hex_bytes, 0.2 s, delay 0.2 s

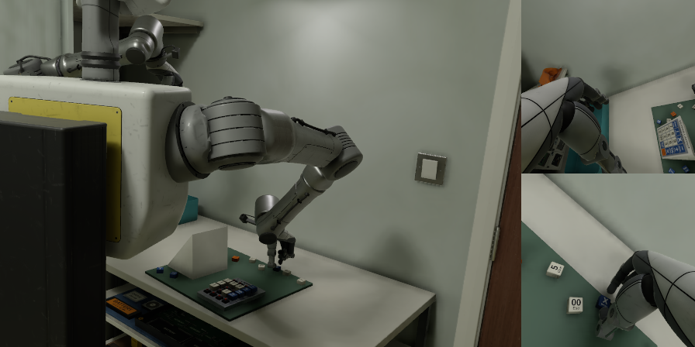R 92 596 1450, 0 100 0, 55 1 84, 14, tips 16 30 122, 18 72 124, 7 47 80, -10 43 72. L -253 128 1415, 0 100 0, -32 0 -95, 104, tips 9 10 133, 25 -112 135, 6 -113 135, -11 -113 131. Base. Camera 621, 1 20 98, 100 -7 0

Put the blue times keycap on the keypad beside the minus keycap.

7FF806814800800800F028078157F38077DE7F98007FF7EC8008007E5800800800800800800000800800800800800800800800800800800800800800800
